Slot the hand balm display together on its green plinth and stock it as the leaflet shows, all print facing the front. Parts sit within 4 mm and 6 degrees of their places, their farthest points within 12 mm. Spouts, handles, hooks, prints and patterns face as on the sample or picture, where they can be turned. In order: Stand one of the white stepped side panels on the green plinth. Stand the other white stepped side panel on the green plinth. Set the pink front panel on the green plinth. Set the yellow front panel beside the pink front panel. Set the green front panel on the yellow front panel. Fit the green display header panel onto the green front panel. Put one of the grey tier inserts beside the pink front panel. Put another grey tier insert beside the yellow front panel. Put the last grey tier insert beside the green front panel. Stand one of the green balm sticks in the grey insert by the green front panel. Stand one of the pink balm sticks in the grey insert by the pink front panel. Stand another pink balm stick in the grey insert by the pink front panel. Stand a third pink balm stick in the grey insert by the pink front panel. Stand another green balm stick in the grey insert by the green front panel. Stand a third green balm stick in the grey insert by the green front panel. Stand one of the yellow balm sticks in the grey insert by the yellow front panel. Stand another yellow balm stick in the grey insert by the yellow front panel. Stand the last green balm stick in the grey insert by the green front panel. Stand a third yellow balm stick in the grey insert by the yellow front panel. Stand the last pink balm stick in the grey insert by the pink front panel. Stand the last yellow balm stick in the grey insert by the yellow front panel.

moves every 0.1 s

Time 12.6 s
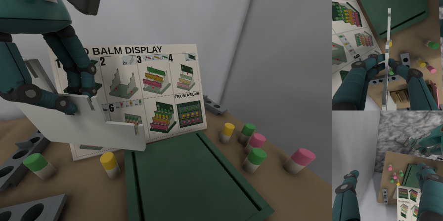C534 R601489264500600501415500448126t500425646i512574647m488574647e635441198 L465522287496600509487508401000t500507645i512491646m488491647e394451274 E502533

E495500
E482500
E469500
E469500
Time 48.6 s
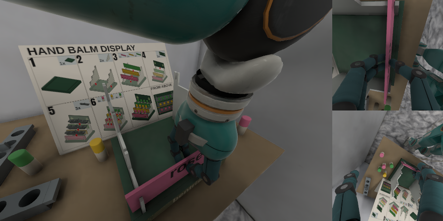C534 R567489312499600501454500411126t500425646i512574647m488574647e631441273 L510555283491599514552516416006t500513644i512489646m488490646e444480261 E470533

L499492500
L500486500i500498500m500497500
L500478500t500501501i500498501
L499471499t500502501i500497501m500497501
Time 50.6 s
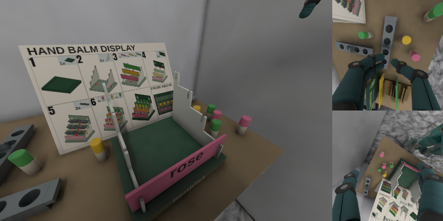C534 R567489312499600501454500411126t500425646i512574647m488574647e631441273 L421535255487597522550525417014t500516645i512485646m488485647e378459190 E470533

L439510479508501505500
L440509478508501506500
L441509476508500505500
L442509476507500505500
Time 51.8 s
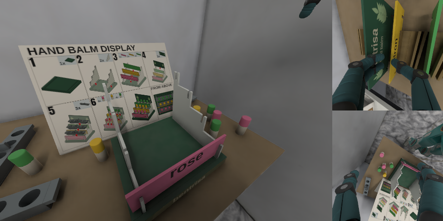C534 R567489312499600501454500411126t500425646i512574647m488574647e631441273 L357544229476588542543548424014t500516645i512485646m488485647e388447147 E470533

hold
hold
hold
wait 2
L501500501
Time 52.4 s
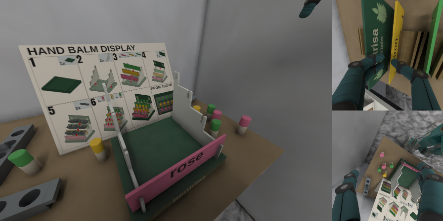C534 R567489312499600501454500411126t500425646i512574647m488574647e631441273 L357544229476588542543548424014t500516645i512485646m488485647e388448147 E470533

hold
hold
hold
L499508502
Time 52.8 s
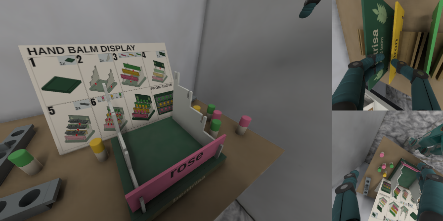C534 R567489312499600501454500411126t500425646i512574647m488574647e631441273 L357544229476588542543548424014t500516645i512485646m488485647e388448148 E470533

L499516504
L499519504
L498519504
L499519503
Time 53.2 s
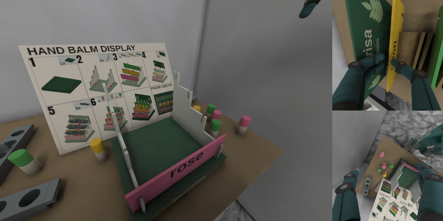C534 R567489312499600501454500411126t500425646i512574647m488574647e631441273 L357552231476588542543548424014t500516645i512485646m488485647e385452151 E470533

L499518502
L499516501
L499514500e496504507
L500509500
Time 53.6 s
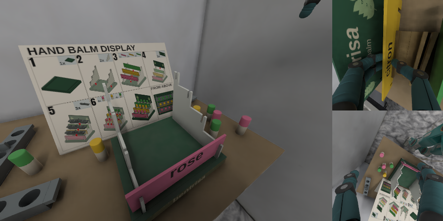C534 R567489312499600501454500411126t500425646i512574647m488574647e631441273 L356559232476588542543548424014t500516645i512485646m488485647e383456155 E470533

hold
hold
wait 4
L499499499
hold
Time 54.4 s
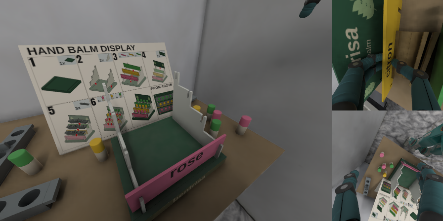C534 R567489312499600501454500411126t500425646i512574647m488574647e631441273 L356559232476588542543548424014t500516645i512485646m488485647e383456155 E470533

L500500500
hold
Lt500497500i500504500m500505500
L500501500t500496500i500505500
L500502500t500496500i500505500m500506500
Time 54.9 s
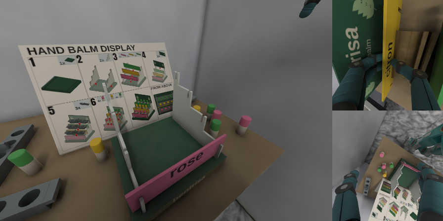C534 R567489312499600501454500411126t500425646i512574647m488574647e631441273 L356560232476588542543548424009t500514645i512488647m488488647e383456155 E470533

Lt500496501i500505500m500506500
Lt500501501i500505500m500506500
L500499500t500499500i500501500m500502499
L500497500t500490495i500507496m500508496
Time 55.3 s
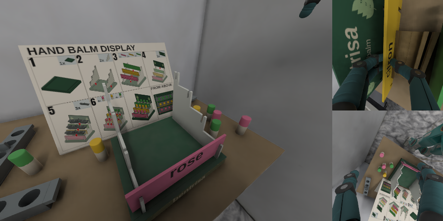C534 R567489312499600501454500411126t500425646i512574647m488574647e631441273 L356560232476588542543548424005t500513646i512491647m488491648e383456155 E470533

L500494500t500480489i500513493m500514492
L499489500499500500500t500475486i500518491m500519490
L500486500498501499500
L501485500497501498500
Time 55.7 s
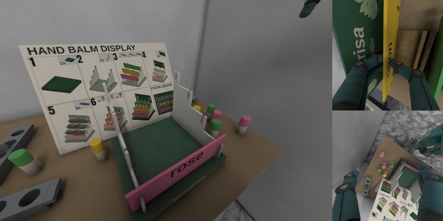C534 R567489312499600501454500411126t500425646i512574647m488574647e631441273 L356556231477589540543546423001t500510644i512492646m488493646e384454154 E470533

L503484496494500496500
L505482491491500495500
L504479493493500496500
L503476498
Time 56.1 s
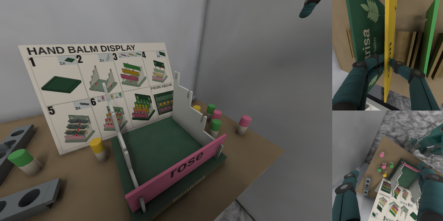C534 R567489312499600501454500411126t500425646i512574647m488574647e631441273 L358549229482593532545537419000t500510644i512493646m488493646e386450151 E470533

L509469504
L518461508
L532461514499500500500
L544467520498500499500
